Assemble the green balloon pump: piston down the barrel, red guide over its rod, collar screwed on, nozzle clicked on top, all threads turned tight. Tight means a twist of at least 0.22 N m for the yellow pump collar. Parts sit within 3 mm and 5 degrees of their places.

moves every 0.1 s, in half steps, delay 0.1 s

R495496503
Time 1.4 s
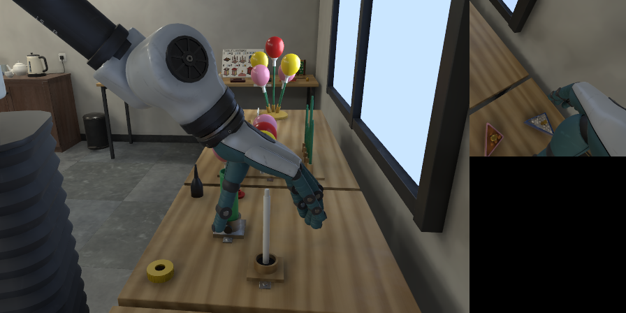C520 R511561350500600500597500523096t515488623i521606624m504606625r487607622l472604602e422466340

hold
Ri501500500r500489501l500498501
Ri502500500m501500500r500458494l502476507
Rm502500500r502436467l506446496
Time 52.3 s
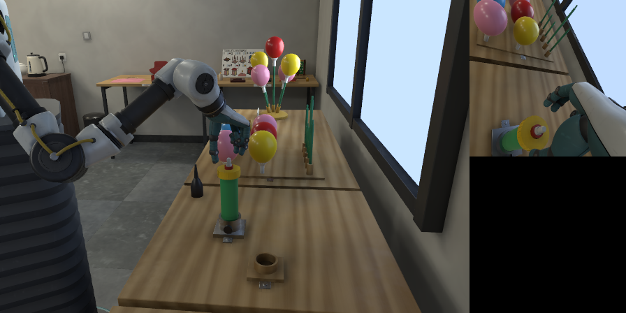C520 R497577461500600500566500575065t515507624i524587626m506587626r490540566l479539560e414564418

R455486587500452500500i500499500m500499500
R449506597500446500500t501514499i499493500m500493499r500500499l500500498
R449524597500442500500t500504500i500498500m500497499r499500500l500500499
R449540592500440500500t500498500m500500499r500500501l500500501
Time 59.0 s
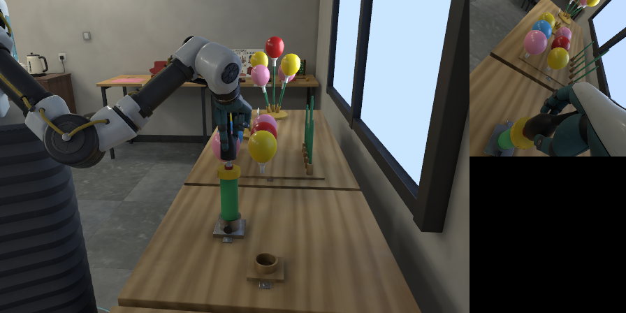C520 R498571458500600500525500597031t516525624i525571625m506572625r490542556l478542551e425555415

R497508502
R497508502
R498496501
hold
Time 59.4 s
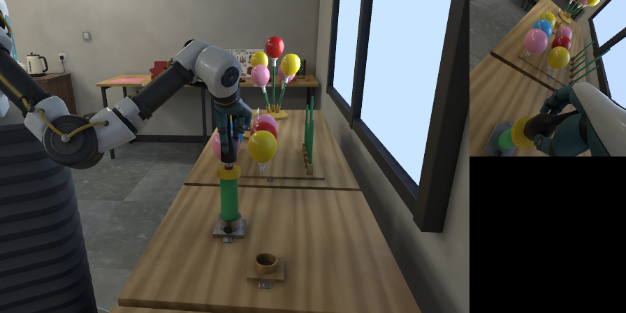C520 R498573458500600500525500597031t516525624i525571625m506572625r490542556l478542551e424555415

hold
hold
hold
hold
R497500502
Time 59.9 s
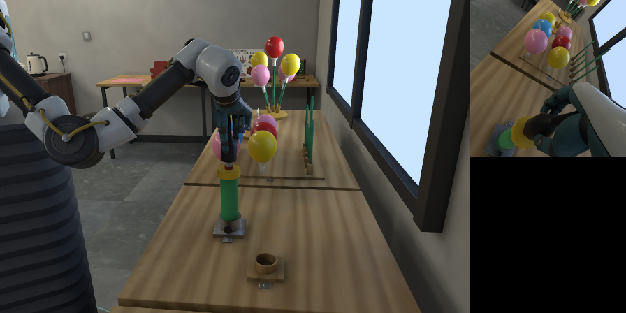C520 R498572458500600500525500597031t516525624i525571625m506572625r490542556l478542551e424555415

R497508502
R497518502
R496526500
R498530501
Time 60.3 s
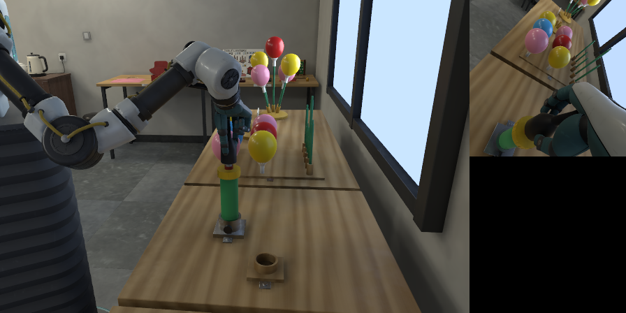C520 R498574459500600500524500597031t516525624i525571625m506572625r490542556l478542551e424556416

R498536501
R498540501
R497536499
hold
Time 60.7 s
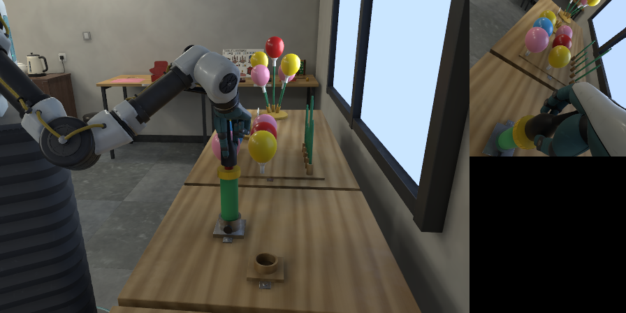C520 R498575459502600500524499597031t515525624i524570625m506571625r490542556l478542551e423556416

hold
R499518498t502521494i498489498m500489497
R497502499t500500501i500499500m500499500
R498500501t500498500i500502500m500502500
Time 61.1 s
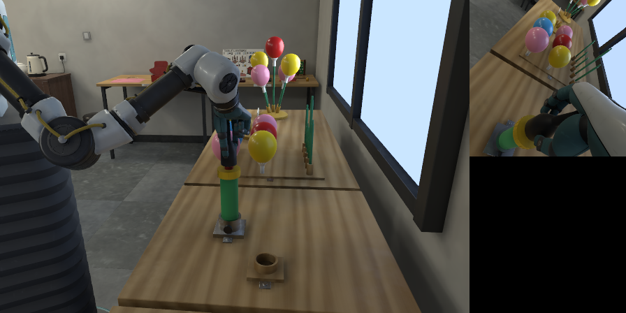C520 R498575458501600500524499597032t515524624i524571625m506571625r490542556l478542551e423556416

Rt500497500i500504500m500504500
Rt500489499i500511500m500511500r500499502l500499501
R498494501t500484499i499515500m500514500r500498506l501497503
R504482500t500489500i499509500m500507500r500499505l500499504
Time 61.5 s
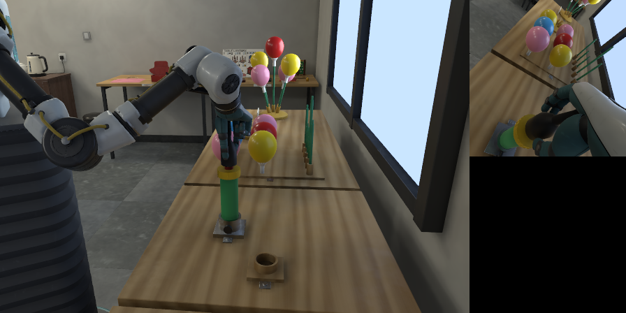C520 R498576458500600500524500597047t515517624i525578625m506579625r490542557l478541551e423556416

R518472496t500496500i499502500r500499503l500499503
R541468491r500500502l500501504
R563470485r500500502l501499504
R575476484r500500502l501499504
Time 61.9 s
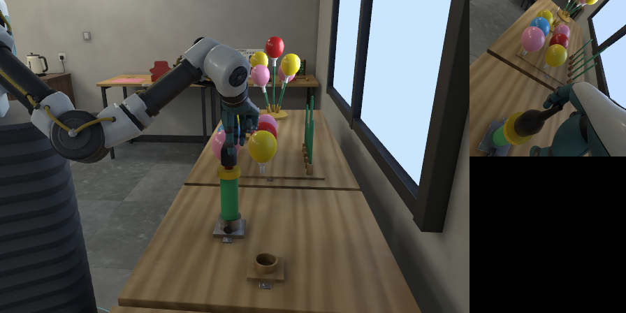C520 R504571457500600500525500597059t515509624i524584625m506584625r490540562l478540556e427553418

R575480484r500500502
R560484487r500500502
R542488488r500500502
R520492495r500500502
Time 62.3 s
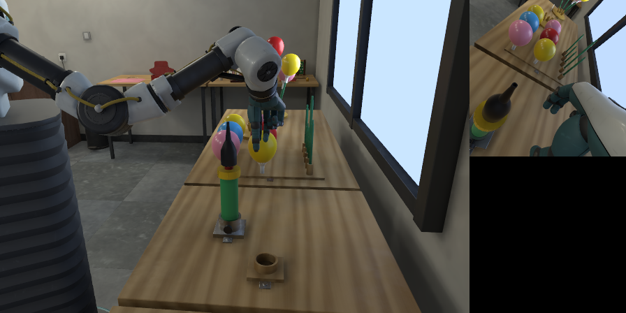C520 R518568454499600500524500597059t515510624i524584625m506584625r490540564l478539559e438542426

hold
hold
hold
hold
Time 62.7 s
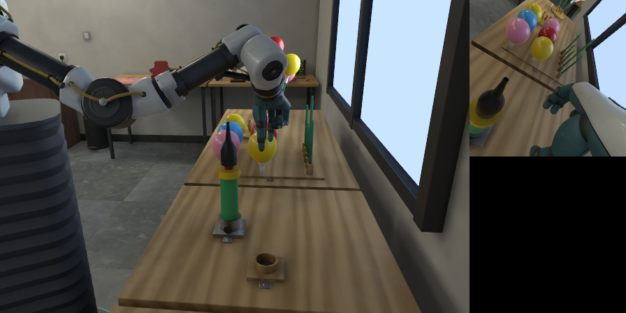C520 R520568453500600500524500597059t515510624i524584625m506584625r490540566l479539559e440539428

hold
hold
hold
hold
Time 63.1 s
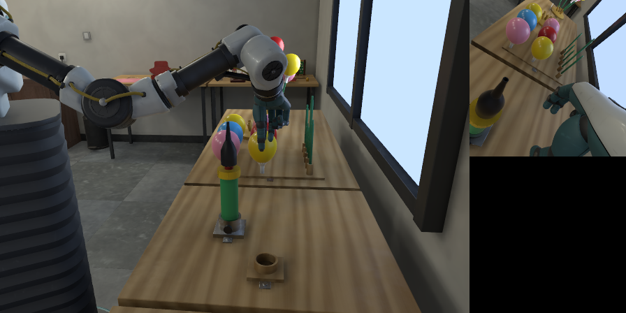C520 R520568453500600500525500597059t515510624i524584625m506584625r490540566l479539559e440539428

hold
hold
hold
hold
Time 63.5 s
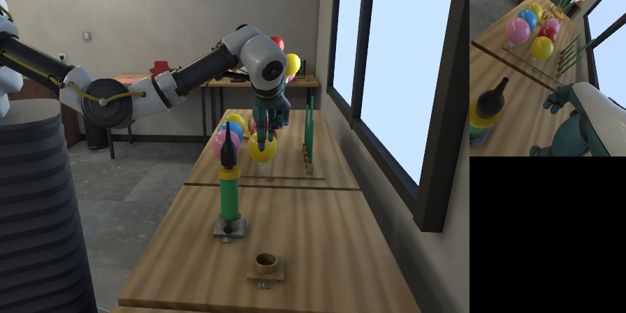C520 R520568453500600500525500597059t515510624i524584625m506584625r490540566l479539559e440539428

done
